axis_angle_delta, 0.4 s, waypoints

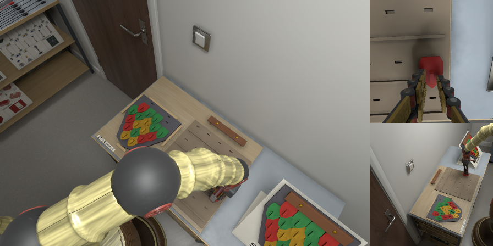R 513 -232 66, -12 0 -99, 0 -100 0, 20. Base. Camera 284 -223 1042, 36 29 -89, 65 -76 2

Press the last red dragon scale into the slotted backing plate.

position: 0.1 0.0 -0.7; rotation: -0.98 -0.21 0.05 0.4
base: 0.0 0.0 0.0
